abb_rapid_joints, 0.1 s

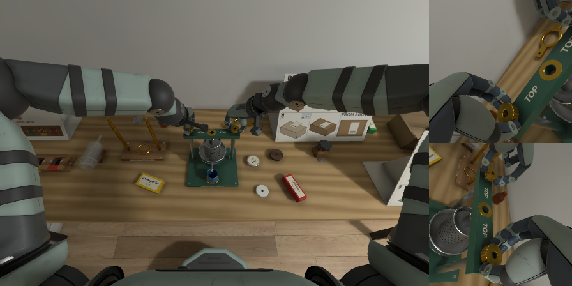R joints 127 26 41 101 18 -12 -64, 535 -73 218, 2 -1 -100, 57 82 0, 23, tips 13 20 104, 20 56 105, 5 55 106, -9 36 47. L joints 125 21 54 108 52 12 -12, 534 86 218, 0 2 -100, -99 11 0, 23, tips 12 -20 104, 20 -55 105, 5 -56 105, -8 -36 47. Torso joints 821. Base. Head 0 54. Camera 128 -3 694, 59 0 -81, 0 -100 0
T_ROB_R: MoveAbsJ [127.1,25.9,41.3,101.3,18.0,-11.7,-63.5], vmax, fine, tool0;
T_ROB_R: g_MoveTo 22.8;
T_ROB_R: Set_thumb [12.5,20.2,104.3];
T_ROB_R: Set_index [20.4,55.9,105.1];
T_ROB_R: Set_middle [5.0,55.3,105.7];
T_ROB_R: Set_ring [-8.5,36.4,47.0];
T_ROB_L: MoveAbsJ [125.0,20.7,54.4,108.4,52.4,12.2,-11.7], vmax, fine, tool0;
T_ROB_L: g_MoveTo 22.6;
T_ROB_L: Set_thumb [11.8,-20.3,104.2];
T_ROB_L: Set_index [20.2,-54.8,105.1];
T_ROB_L: Set_middle [5.3,-56.2,104.9];
T_ROB_L: Set_ring [-8.1,-35.6,46.6];
Set_torso [820.7];
Set_base [0.0,0.0,0.0];
Set_head [0.0,54.0];

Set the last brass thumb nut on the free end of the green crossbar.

T_ROB_R: MoveAbsJ [129.1,23.5,43.1,107.0,26.9,2.2,-41.5], vmax, fine, tool0;
T_ROB_R: g_MoveTo 7.2;
T_ROB_R: Set_thumb [15.5,48.2,93.3];
T_ROB_R: Set_index [18.4,40.9,100.1];
T_ROB_R: Set_middle [5.0,42.3,99.7];
T_ROB_R: Set_ring [-8.5,36.5,47.0];
T_ROB_L: MoveAbsJ [124.4,29.4,51.8,107.6,36.7,4.8,-42.6], vmax, fine, tool0;
T_ROB_L: g_MoveTo 6.4;
T_ROB_L: Set_thumb [15.8,-50.3,93.1];
T_ROB_L: Set_index [18.2,-41.8,101.1];
T_ROB_L: Set_middle [4.3,-42.2,98.9];
T_ROB_L: Set_ring [-8.1,-35.2,46.9];
Set_base [0.1,-0.1,0.0];
Set_head [0.1,53.8];
